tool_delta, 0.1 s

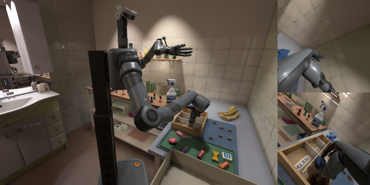R 371 453 760, 3 99 13, 37 -13 92, 19, tips 16 22 123, 25 69 125, 6 45 63, -14 42 56. L 366 -16 1001, 70 -14 -70, -71 -30 -64, 96, tips 17 13 122, 29 -106 123, 6 -107 125, -18 -107 121. Base. Camera 552, 0 32 95, 100 1 0

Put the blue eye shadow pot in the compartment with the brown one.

R499496528500500498485t505516497i499485496m500500500r500500500 L500500500 B500500500
